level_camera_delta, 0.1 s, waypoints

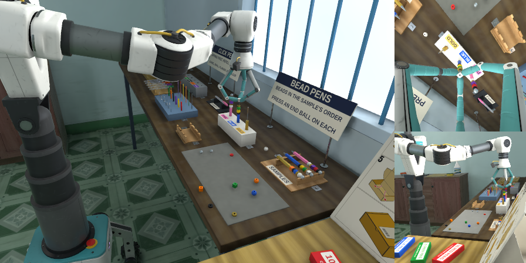R 154 394 962, 0 100 0, -63 0 77, 10, tips 0 -12 167, 9 5 167, -10 6 167. Base. Camera 506, 0 46 89, 100 0 0

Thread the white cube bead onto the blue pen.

R500515500500501500490t500501499i496499498m504498498 B500500500
